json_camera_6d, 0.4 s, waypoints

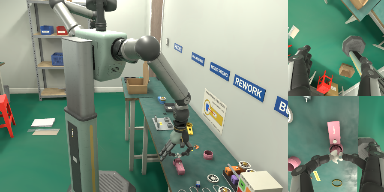R 170 300 1145, 0 94 35, -100 2 -8, 29, tips 0 -25 129, 23 88 140, 0 22 131, -23 87 141. L -402 -359 1906, -4 94 35, 71 27 -65, 126, tips 0 76 145, 23 -74 147, 0 -74 147, -23 -74 147. Base. Camera 727, 4 -94 -35
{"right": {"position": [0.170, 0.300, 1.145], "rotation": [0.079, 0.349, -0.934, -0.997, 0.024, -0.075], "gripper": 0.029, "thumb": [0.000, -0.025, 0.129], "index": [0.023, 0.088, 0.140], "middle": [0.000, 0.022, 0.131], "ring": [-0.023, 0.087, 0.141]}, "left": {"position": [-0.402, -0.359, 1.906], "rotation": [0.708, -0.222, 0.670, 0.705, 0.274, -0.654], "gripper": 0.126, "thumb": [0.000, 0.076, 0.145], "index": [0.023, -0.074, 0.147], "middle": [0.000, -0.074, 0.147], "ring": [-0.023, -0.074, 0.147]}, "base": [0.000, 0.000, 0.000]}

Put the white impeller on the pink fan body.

{"right": {"position": [0.173, 0.309, 1.148], "rotation": [0.075, 0.421, -0.904, -0.997, 0.019, -0.074], "gripper": 0.015, "thumb": [0.000, -0.021, 0.127], "index": [0.023, 0.088, 0.141], "middle": [0.000, 0.017, 0.129], "ring": [-0.023, 0.091, 0.138]}, "left": {"position": [-0.402, -0.359, 1.906], "rotation": [0.708, -0.222, 0.670, 0.705, 0.274, -0.654], "gripper": 0.126, "thumb": [0.000, 0.076, 0.145], "index": [0.023, -0.074, 0.147], "middle": [0.000, -0.074, 0.147], "ring": [-0.023, -0.074, 0.147]}, "base": [0.000, 0.000, 0.000]}
